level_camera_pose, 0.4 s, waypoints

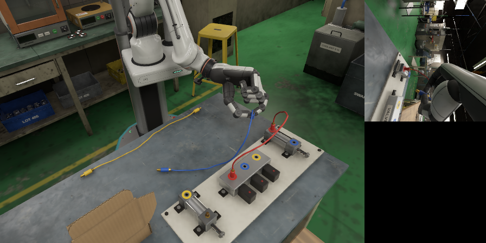R 189 500 588, 26 55 -79, 97 -17 19, 0, tips 25 52 155, 26 78 157, 9 64 90, -14 61 80, -31 59 72. Base. Camera 1476, -4 65 76, 100 6 0
R547625397526555421597483519000t500500500i500500500m500500500r500500500l500500500 B500500500

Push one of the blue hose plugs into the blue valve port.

R539628371516533407599500517000t504527484i506474483
